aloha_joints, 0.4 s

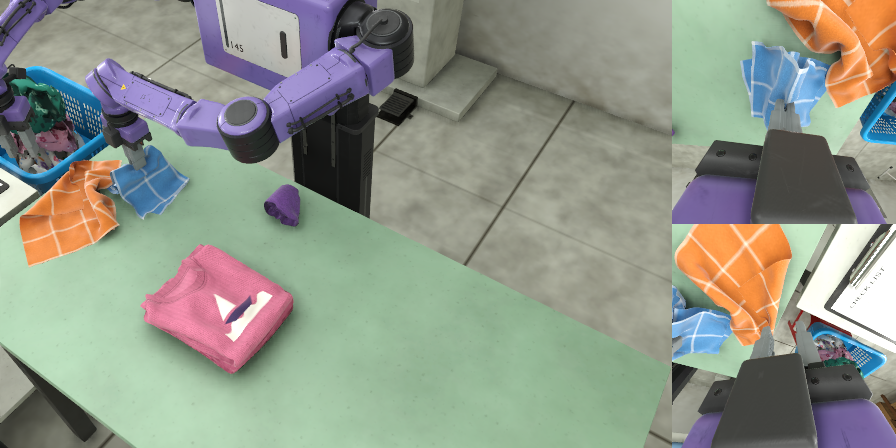R joints 57 73 121 103 -63 -111 29, 480 -383 942, 0 0 -100, 58 -82 0, 34. L joints 76 -18 85 74 -71 -103 121, 342 -204 890, 0 0 -100, -8 -100 0, 2. Torso joints 781. Base. Camera 924 706 1835, -54 -36 -76, -55 84 0
[1.327, -0.306, 1.485, 1.296, -1.231, -1.803, 2.106, 0.03, 0.990, 1.267, 2.114, 1.804, -1.099, -1.945, 0.505, 0.36, 0.781, 0.000, 0.000, 0.000]

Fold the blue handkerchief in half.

[1.385, -0.308, 1.536, 1.317, -1.152, -1.874, 2.148, 0.00, 0.989, 1.267, 2.113, 1.804, -1.101, -1.943, 0.504, 0.36, 0.781, 0.000, 0.000, 0.000]
